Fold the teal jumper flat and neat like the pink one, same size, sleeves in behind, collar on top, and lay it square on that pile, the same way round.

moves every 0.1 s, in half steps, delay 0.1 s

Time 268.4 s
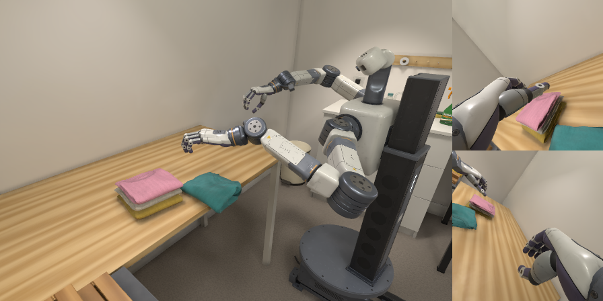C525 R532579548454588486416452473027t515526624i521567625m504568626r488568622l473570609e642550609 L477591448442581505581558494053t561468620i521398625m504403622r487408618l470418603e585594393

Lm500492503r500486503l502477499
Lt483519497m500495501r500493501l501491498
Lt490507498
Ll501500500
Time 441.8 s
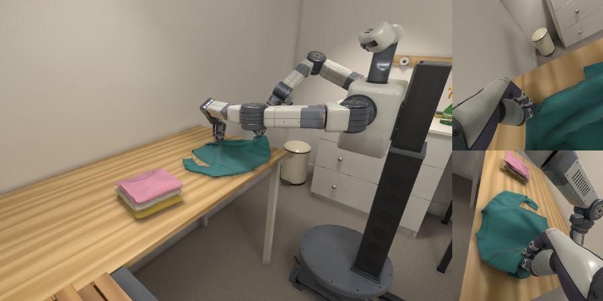C525 R544607537500600500404500471000t515540625i522552626m504552625r488547622l472549609e618533605 L496626570500600499462500408000t514460624i522450626m502453624r487453622l472451609e528568483

L503486515502506499500
L502490518500508500500
L504492521500508500500
L505496526500508500500
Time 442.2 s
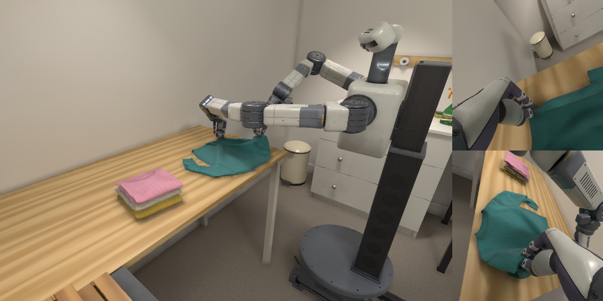C525 R544607537500600500404500471000t515540625i522552626m504552625r488547622l472549609e618533605 L496623574501600500457500410000t514460624i522450626m502453624r487453622l472451609e529567488

L505498526500508500500
L504500517
hold
hold
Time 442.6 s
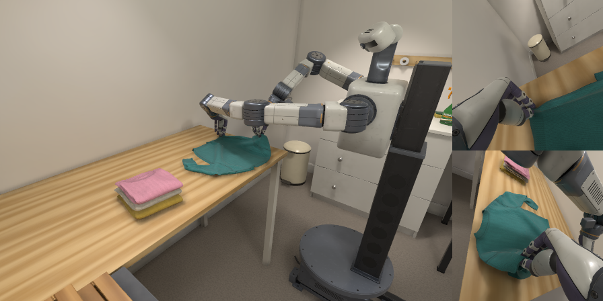C525 R544607537500600500404500471000t515540625i522552626m504552625r488547622l472549609e618533605 L497623578501600500454500411000t514460624i522450626m502453624r487453622l472451609e531568494

hold
hold
R506494506 L504496509501494502500
R507488507 L505492516501490502500
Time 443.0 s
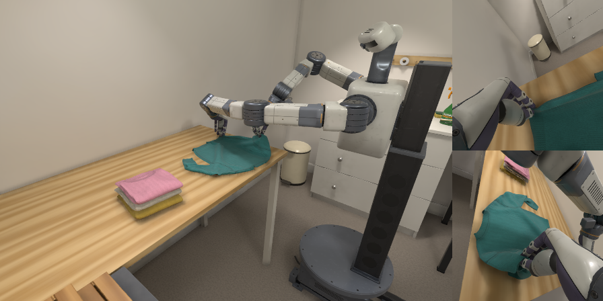C525 R544607538500600500404500470000t515540625i522552626m504552625r488547622l472549609e619532605 L497623578500600500455500411000t514460624i522450626m502453624r487453622l472451609e531568493

R502482499 L503488508499490503500
R491478487 L496484498498492501500
R478478471502500499500 L487484487500492500500
R469480461 L482486483502492499500
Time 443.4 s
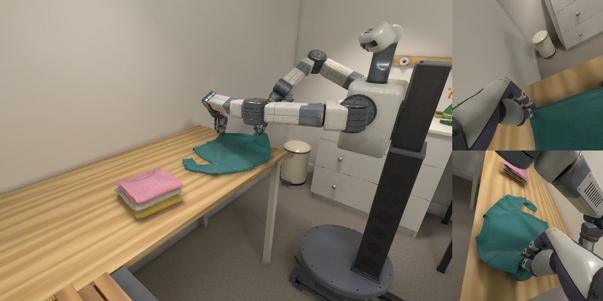C525 R542602535500600500404500471000t515540625i522552626m504552625r488547622l472549609e618531603 L497620578499600500461499408000t514460624i522449626m502453624r487453622l472451609e530566491

R467490457 L482490481502494499500
R466500460e467520469 L485494481500496500500e495488484
R467506462e466538474 L486496483500494500500
R467510462e466546474 L485498484500494500500
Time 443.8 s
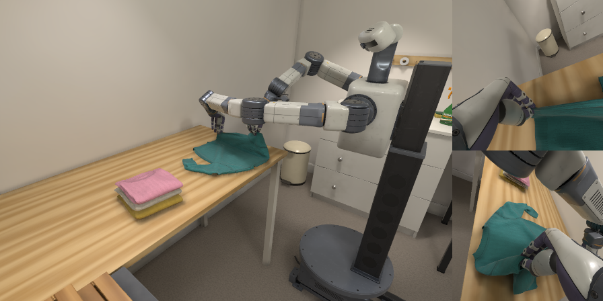C525 R535601526500600501404501470000t515540625i522552626m504552625r488547622l472549609e611535595 L493618574500600500466500406000t514459624i522449626m502453624r487453622l472451609e529564487

R468514463e469548475 L486502486500494500500
R470516465e471550474 L486504486500494500500
R472524468e473554474 L489508488500494500500
R473530470e475558473 L493510490500496500500
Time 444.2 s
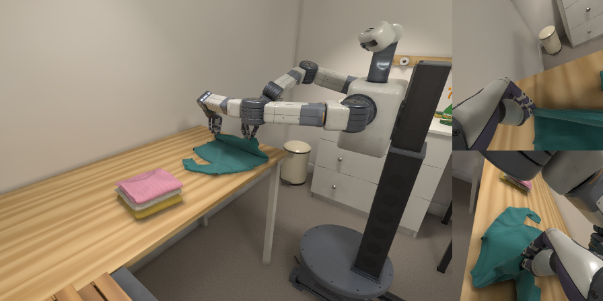C525 R528605519500600501404501470000t515540625i522552626m504552625r488547622l472549609e604546590 L490619571500600500470500405000t514459624i522449626m502453624r487453622l472451609e528564484

R472534473e480556473 L494512492500496500500
R475538476e483556475 L493512493500496500500
R478540478e487556477 L493512493
R483542482e490558481 L494512494
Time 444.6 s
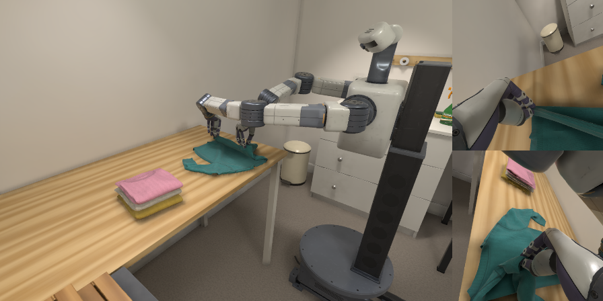C525 R523613513500600500404501470000t515540625i522552626m504552625r488547622l472549609e600558584 L489621569500600500472500404000t514459624i522449626m502453624r487453622l472451609e528566483

R486540486e492556481 L495512496
R488536489e497540485 L496508498
R493534490 L499512498
R496524493 L499506498
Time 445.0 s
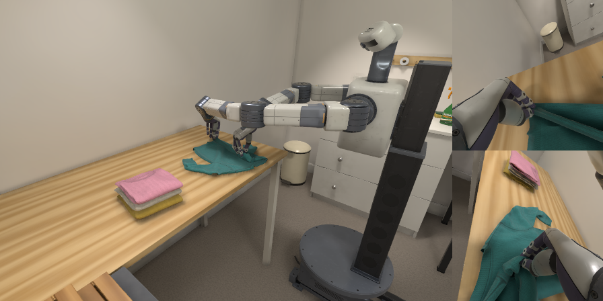C525 R520621511500600501404500470000t515540625i522552626m504552625r488547622l472549609e599567580 L488623569500600500472500404000t514459624i522449626m502453624r487453622l472451609e528566483

R498516497
L497500499
hold
hold
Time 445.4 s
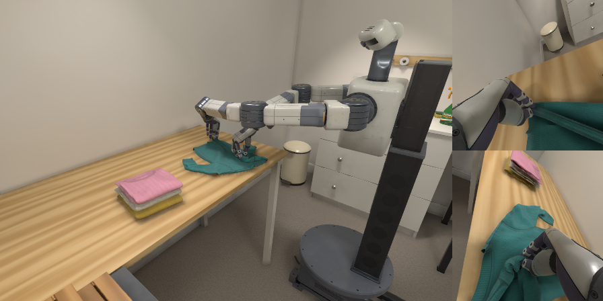C525 R520623510500600501404500470000t515540625i522552626m504552625r488547622l472549609e599568579 L488624568500600500472500404000t514459624i522449626m502453624r487453622l472451609e528566483

R504492502 L501498502
R506482506 L502496503
R508474512 L505492504
R512470514 L506490506500502500500
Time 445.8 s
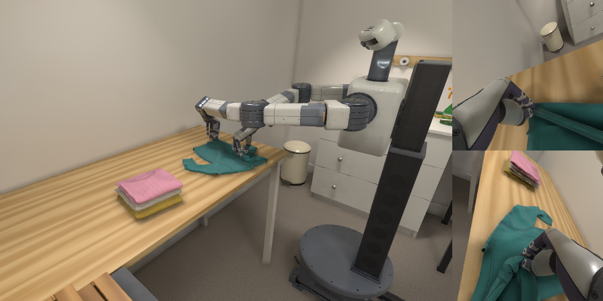C525 R521620512500600501404500470000t515540625i522552626m504552625r488547622l472549609e599566581 L488623569500600500472500404000t514459624i522449626m502453624r487453622l472451609e528566483

R514468517 L506492506
R518470519 L507492507
R518472524497500499500 L506492508500502500500
R521476524 L506494508
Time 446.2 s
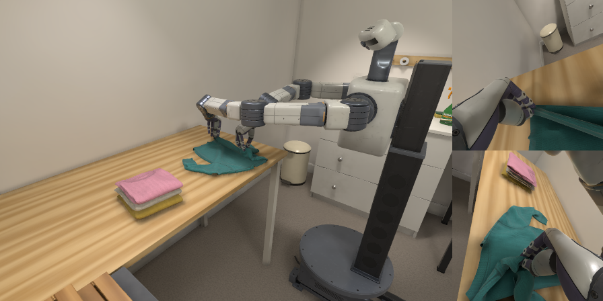C525 R525613516500600500404500470000t515540625i522552626m504552625r488547622l472549609e602562587 L490621570500600500471500404000t514459624i522449626m502453624r487453622l472451609e528565484

R523478528 L508494509500502500500
R524478529 L508494509500502500500
R525482531 L507496507500504500500
R528486532 L506498508
